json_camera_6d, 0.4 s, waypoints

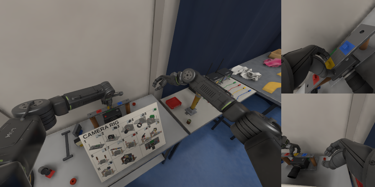R 88 -37 661, -66 64 39, -24 -67 70, 20, tips 12 23 105, 20 55 105, 5 56 105, -9 33 56, -19 34 49. L -207 92 762, 2 88 47, 43 42 -80, 35, tips 13 -16 104, 20 -64 105, 5 -64 105, -8 -36 47, -18 -35 43. Base. Camera 1555, 0 -72 -70
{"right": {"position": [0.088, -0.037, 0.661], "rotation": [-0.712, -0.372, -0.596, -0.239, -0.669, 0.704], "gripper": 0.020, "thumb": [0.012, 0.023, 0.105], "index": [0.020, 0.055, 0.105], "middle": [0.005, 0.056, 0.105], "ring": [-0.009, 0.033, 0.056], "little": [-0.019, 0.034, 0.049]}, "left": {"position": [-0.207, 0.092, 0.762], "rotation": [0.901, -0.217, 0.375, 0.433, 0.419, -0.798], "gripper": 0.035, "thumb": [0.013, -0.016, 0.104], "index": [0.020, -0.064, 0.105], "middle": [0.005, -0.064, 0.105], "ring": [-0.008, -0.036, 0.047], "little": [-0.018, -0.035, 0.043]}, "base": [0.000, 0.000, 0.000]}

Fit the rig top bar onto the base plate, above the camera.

{"right": {"position": [0.088, -0.037, 0.660], "rotation": [-0.712, -0.372, -0.596, -0.239, -0.670, 0.703], "gripper": 0.020, "thumb": [0.012, 0.023, 0.104], "index": [0.020, 0.056, 0.106], "middle": [0.005, 0.055, 0.105], "ring": [-0.009, 0.034, 0.055], "little": [-0.018, 0.034, 0.048]}, "left": {"position": [-0.205, 0.095, 0.762], "rotation": [0.890, -0.224, 0.397, 0.445, 0.619, -0.648], "gripper": 0.020, "thumb": [0.014, -0.034, 0.100], "index": [0.019, -0.055, 0.104], "middle": [0.005, -0.054, 0.103], "ring": [-0.008, -0.035, 0.047], "little": [-0.018, -0.035, 0.043]}, "base": [0.000, 0.000, 0.000]}
